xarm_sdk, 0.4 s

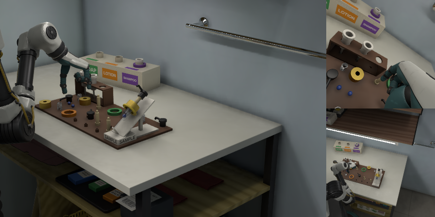R 370 -332 892, 1 -1 -100, 66 -75 1, 48, tips 15 4 124, 15 90 125, 6 44 74, -10 40 66, -22 39 59. Base. Camera -1283 -920 1469, 92 16 -35, 18 -98 0
arm.set_servo_cartesian([369.8, -332.4, 892.3, 179.3, -0.1, 41.0])
arm.set_gripper_position(427)
arm.move_thumb(14.9, 3.6, 124.4)
arm.move_index(14.9, 89.6, 125.4)
arm.move_middle(6.4, 43.9, 74.2)
arm.move_ring(-10.1, 40.1, 65.7)
arm.move_little(-21.7, 39.1, 59.4)
base.move(0.0, 0.0, 0.0)

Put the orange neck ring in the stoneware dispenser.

arm.set_servo_cartesian([328.6, -313.6, 849.4, 179.8, 0.1, 39.8])
arm.set_gripper_position(428)
arm.move_thumb(15.0, 3.8, 124.0)
arm.move_index(15.0, 90.4, 125.4)
arm.move_middle(6.4, 43.9, 73.5)
arm.move_ring(-10.1, 40.0, 65.7)
arm.move_little(-21.5, 39.1, 59.4)
